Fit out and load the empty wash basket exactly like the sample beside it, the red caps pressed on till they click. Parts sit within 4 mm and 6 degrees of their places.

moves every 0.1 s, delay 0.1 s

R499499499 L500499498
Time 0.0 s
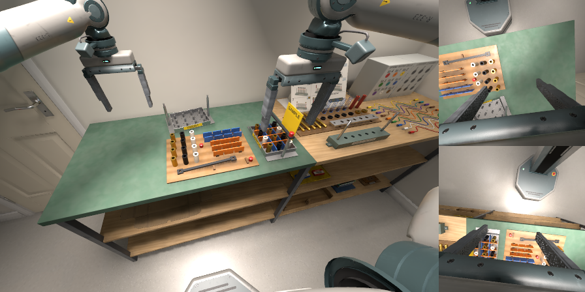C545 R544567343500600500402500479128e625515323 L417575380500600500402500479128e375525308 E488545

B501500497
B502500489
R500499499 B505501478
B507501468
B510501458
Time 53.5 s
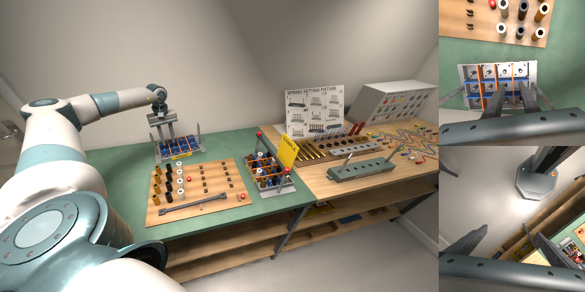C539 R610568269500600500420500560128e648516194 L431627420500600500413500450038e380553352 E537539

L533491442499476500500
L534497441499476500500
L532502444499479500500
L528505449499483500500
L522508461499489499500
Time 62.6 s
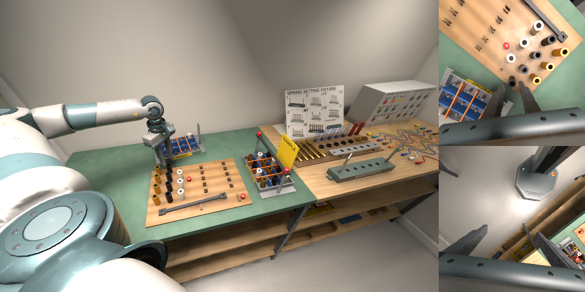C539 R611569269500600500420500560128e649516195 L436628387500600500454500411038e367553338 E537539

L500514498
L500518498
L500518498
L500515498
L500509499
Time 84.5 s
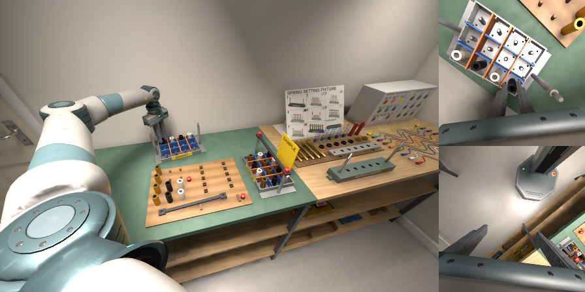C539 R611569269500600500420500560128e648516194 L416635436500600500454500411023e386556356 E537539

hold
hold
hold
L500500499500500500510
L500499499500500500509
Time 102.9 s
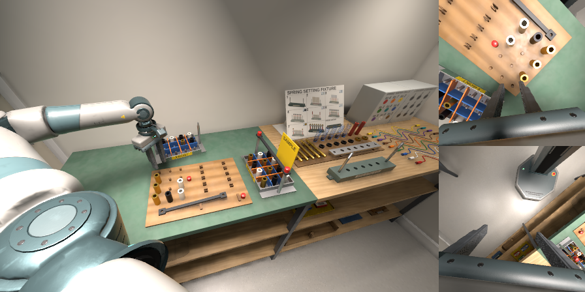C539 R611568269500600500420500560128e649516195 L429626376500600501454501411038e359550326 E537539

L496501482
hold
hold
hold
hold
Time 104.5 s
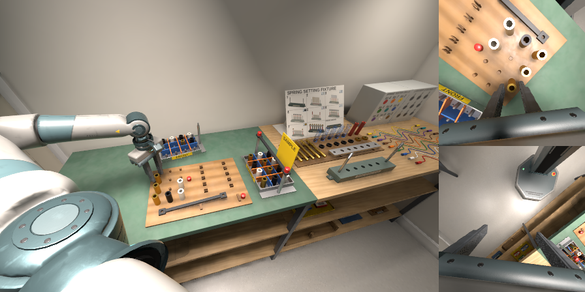C539 R611568269500600500420500560128e649516195 L428636371500600500454500411038e358550325 E537539

L500500499500500500477
hold
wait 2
L500497499
L500492499
L500481499
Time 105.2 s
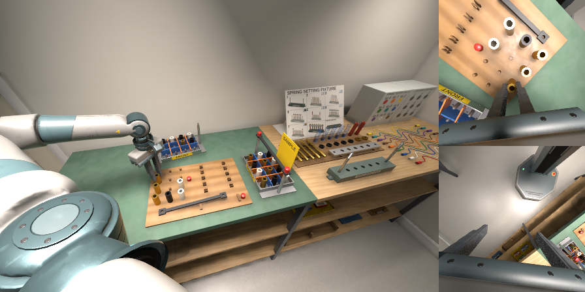C539 R611568269500600500420500560128e649516195 L428636371500600500454500411023e358550325 E537539

L500466499
L501458509
L503456528
L505465547
L506476562
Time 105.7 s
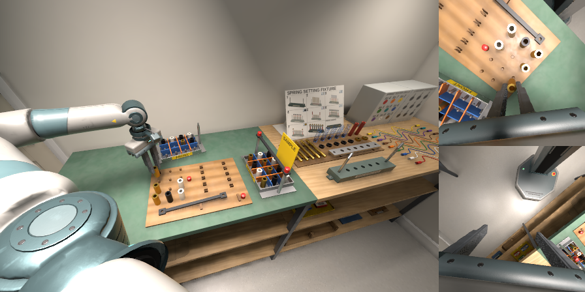C539 R611568269500600500420500560128e649516195 L428624374500600500454500411023e358549325 E537539

L507486569
L507492572
L507496571
L507499572
L507502570e540505542
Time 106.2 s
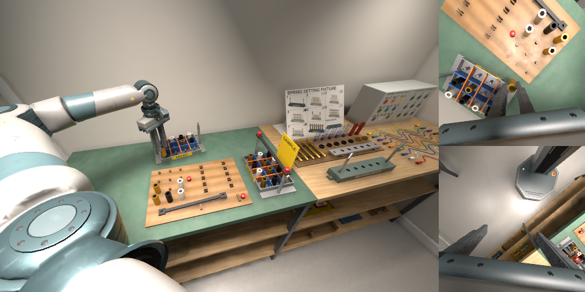C539 R611568269500600500420500560128e649516195 L430618401500600499454499411023e370552341 E537539

L506504566e541504539
L505506555e536503532
L503509539e527503523
L502508523
L500504511
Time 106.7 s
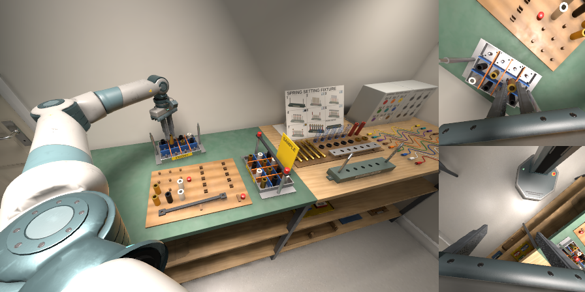C539 R610569269500600500420500560128e648517194 L433621426501600499454499411023e385554355 E537539

hold
hold
hold
hold
L501504498
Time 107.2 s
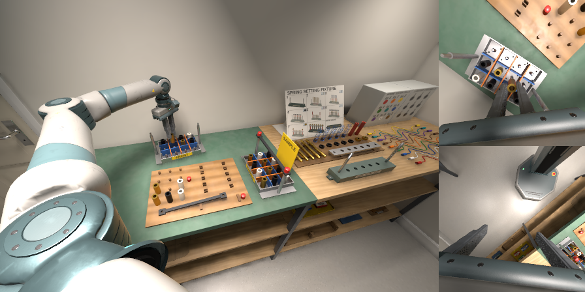C539 R610568269500600500420500560128e648516194 L433622429500600500454500411023e387554357 E537539

L501509498
L501517498
L500522498
L500522499
L500520498
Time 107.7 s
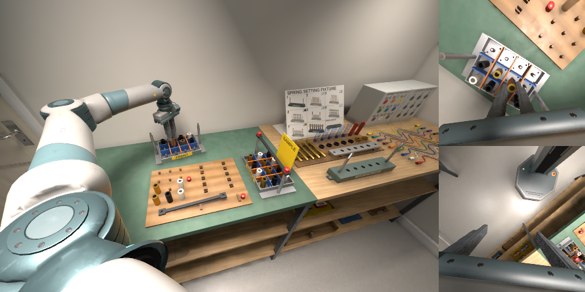C539 R610568269500600500420500560128e648516194 L433628429500600500454500411023e387555357 E537539

L500517499
L500516498
L500513499
L500509498
hold
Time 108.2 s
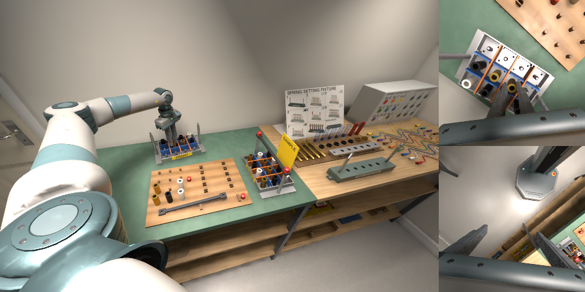C539 R610568269500600500420500560128e648516194 L433636429500600500454500411023e387557357 E537539

L501501499
hold
hold
hold
L500500499500500500510
L500499499500500500509
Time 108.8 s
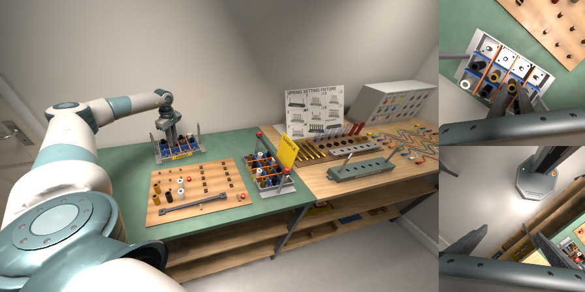C539 R610568269500600500420500560128e648516195 L433636429500600500454500411023e388558358 E537539

L500496499
L501490498
L502479493
L505472485501500500506
L509470469
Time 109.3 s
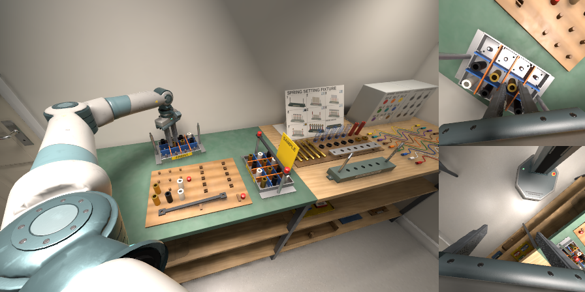C539 R610568269500600500420500560128e648516194 L433634429500600500454500411032e387557357 E537539

L514474454
L519481442
L521487436
L521492434
L521495433
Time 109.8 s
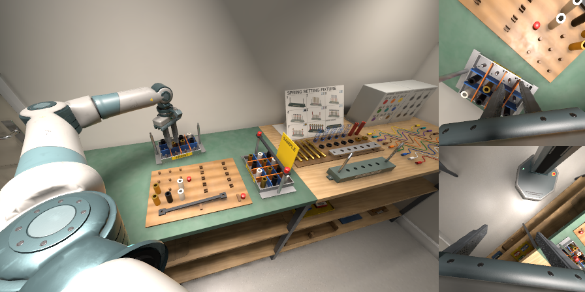C539 R610568269500600500420500560128e648516195 L439625412500600501454501411038e379554351 E537539

L522498433
L522499432
L522501432
L521502433
L520504437
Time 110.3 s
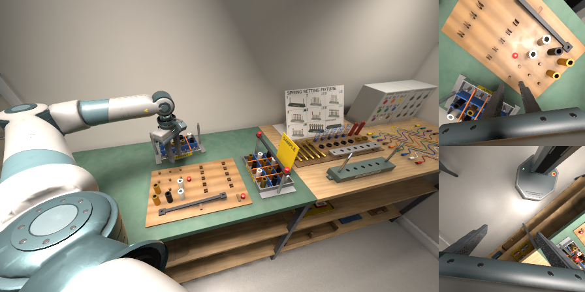C539 R611568269500600500420500560128e648516195 L448624385499600501454501411038e373553345 E537539

L518506444
L513508457
L509508471
L505506484
hold
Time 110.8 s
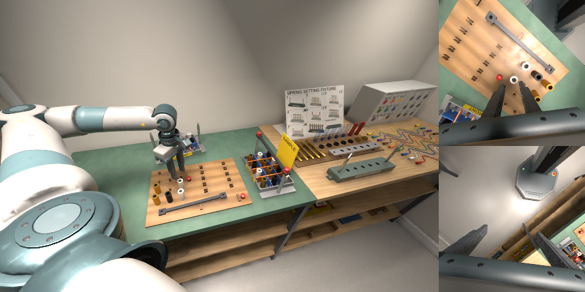C539 R611568269500600500420500560128e648516195 L454627364500600501454501411038e372554344 E537539

hold
hold
hold
L500503499
L500507499
L500514498
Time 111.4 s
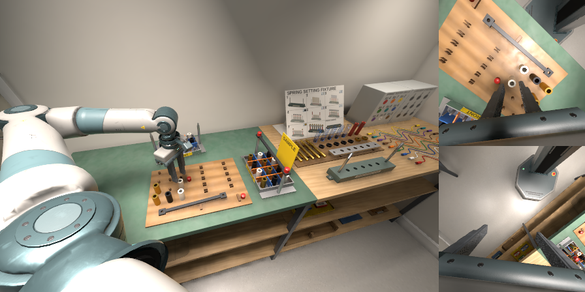C539 R611568269500600500420500560128e648516195 L455628363500600500454500411038e372554344 E537539

L500518498
L500518498
L500514499
L500509499
L500505499
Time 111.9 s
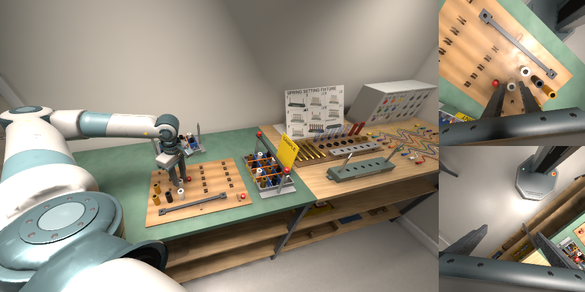C539 R611568269500600500420500560128e648516195 L455635363500600500454500411038e373555345 E537539

hold
L500501499
hold
L500500499500500500477
hold
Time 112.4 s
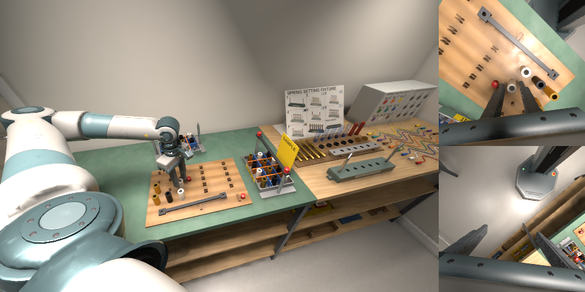C539 R611568269500600500420500560128e648516195 L455636363500600500454500411036e373555345 E537539

hold
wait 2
L500495499500500500490
L500488499
L500474499
L498463502
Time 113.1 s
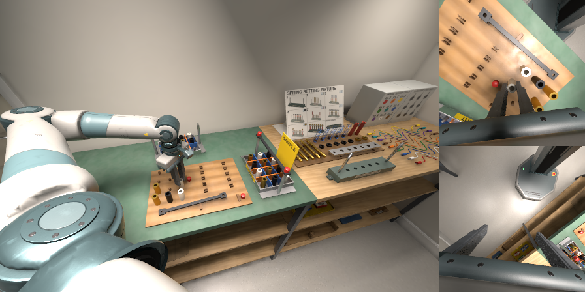C539 R611568269500600500420500560128e648516195 L455634363500600500454500411023e373555345 E537539

L490458515
L481461532
L472471547
L467481556
L465489561
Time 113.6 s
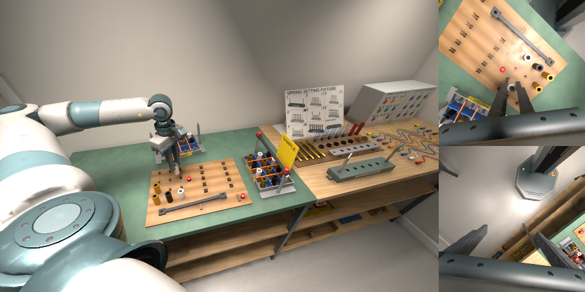C539 R611568269500600500420500560128e648516195 L449620374500600500454500411023e370552342 E537539

L464494563
L464497563
L464499563
L464500563
L464502562
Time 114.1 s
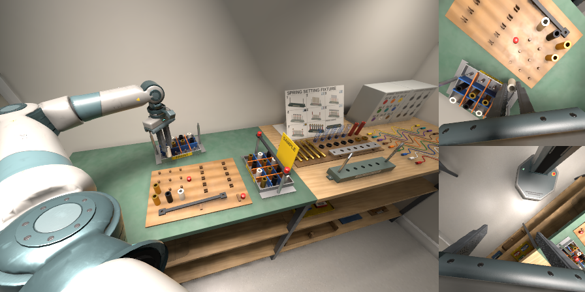C539 R611568269500600500420500560128e649516195 L435618400500600499454499411023e371552343 E537539

Re500500501 L466504559e516502517
L470506553
L476507541
L483508528
L491506514
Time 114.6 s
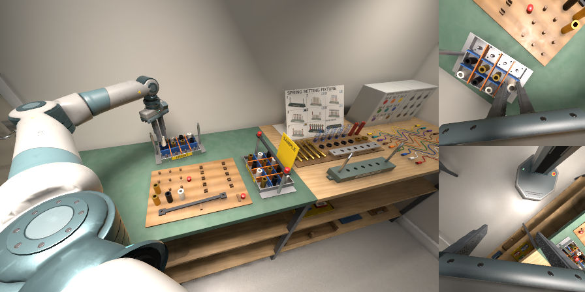C539 R611568269500600500420500560128e648516194 L422620421500600499454499411023e377553349 E537539

hold
L499501501
hold
hold
hold
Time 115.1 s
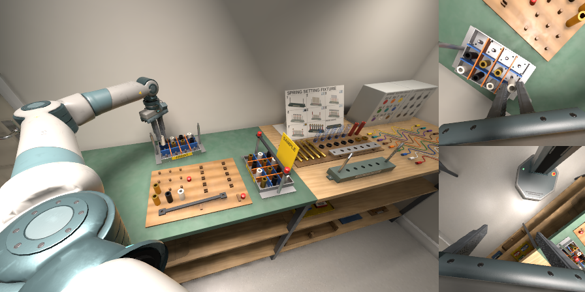C539 R611568269500600500420500560128e648516194 L421622424500600500454500411023e378554350 E537539

L501503499
L501509498
L501517498
L500522499
L500522499
L500520499
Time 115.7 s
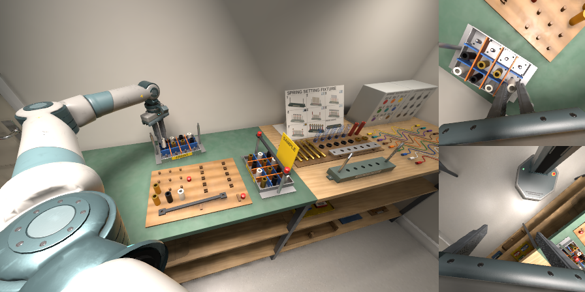C539 R611568269500600500420500560128e648516195 L421627424500600500454500411023e378555350 E537539

L500518498
L500516498
L500513498
L500509499
L500505499
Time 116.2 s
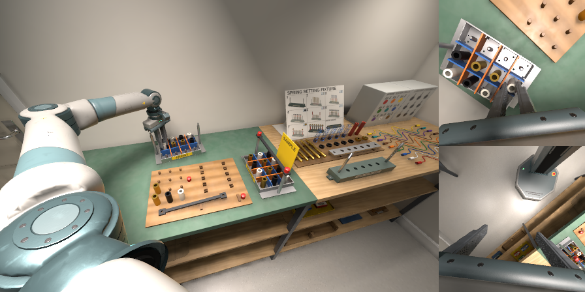C539 R611568269500600500420500560128e648516194 L421635424500600500454500411023e379556351 E537539

hold
hold
hold
L500500499500500500510
L500499499
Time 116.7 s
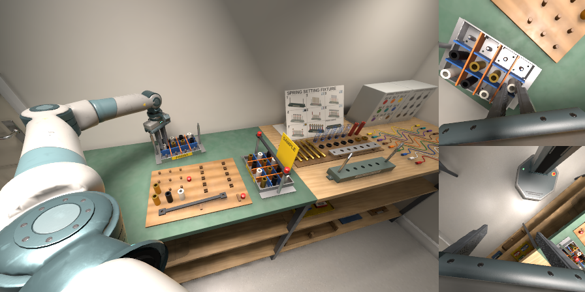C539 R611569269500600500420500560128e648516195 L421636424500600500454500411023e379556351 E537539

L500495499
L500489498
L501478495
L502470489500500500505
L504468474
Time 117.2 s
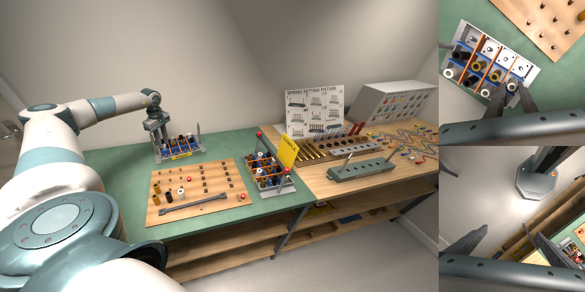C539 R611568269500600500420500560128e648516194 L421633423500600500454500411038e379556350 E537539

L506472457
L508480443
L509489435
L509496432
L510500431
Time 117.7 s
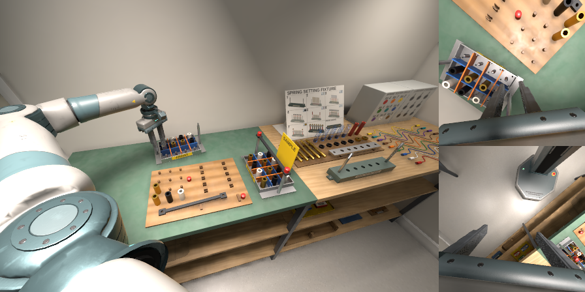C539 R611568269500600500420500560128e649516195 L424624405499600501454500411038e370552341 E537539

L510502431e477496470
L510504431e480496471
L510505431e482496472
L510505432e484496474
L509505436e486497476
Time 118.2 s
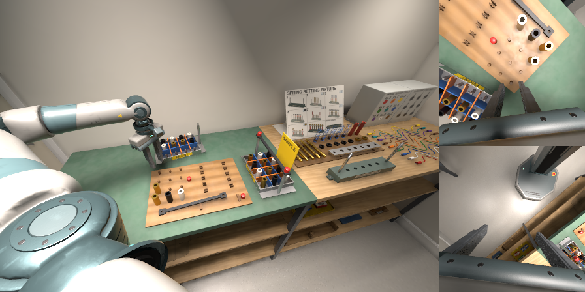C539 R611568269500600500420500560128e649516195 L428625378499600501454501411038e360550328 E537539

L508505443
L506504455
L505503468
L503501481
hold
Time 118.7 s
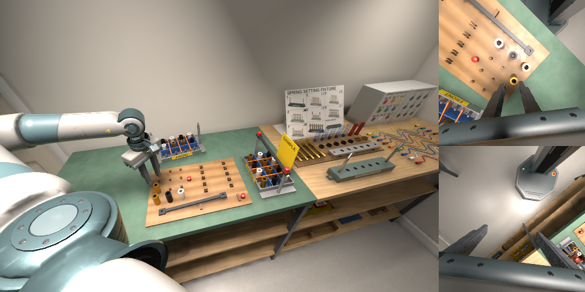C539 R611568269500600500420500560128e649516195 L430627359499600500454500411038e356548320 E537539

hold
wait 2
L501499499
L504499501500501500500 B500500503
L507499502500502500500 B500500507
L511500504500503500500 B500500510
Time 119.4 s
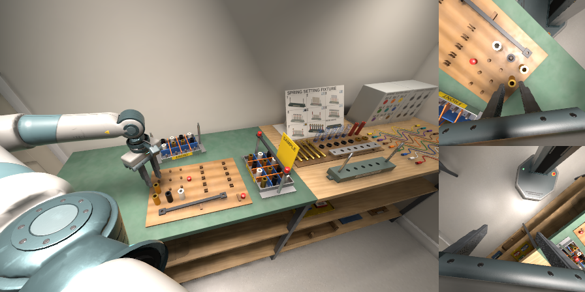C539 R611568269500600500420500560128e648516195 L431627358500600500454500411038e356548320 E537539

L515500505500503500500 B500500513
L519499507500504500500 B500500516
L522499507501504500500 B500500518
L524499508501505499500 B500500520
L526499508500505499500 B500500521
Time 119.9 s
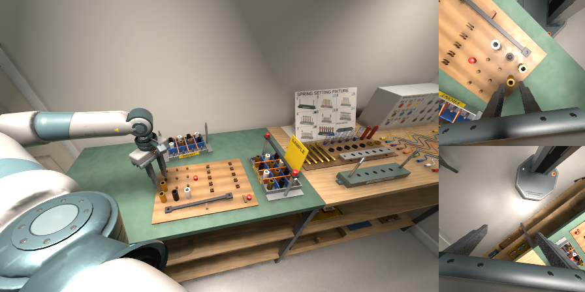C539 R611568269500600500420500560128e648516195 L437627360499600500450499414038e360550327 E537539

L528499508500506500500 B500500522
L529499508500506500500 B500500522
L529499508500506500500 B500500522
L528499507500506500500 B500500521
L526499506500505500500 B500500519
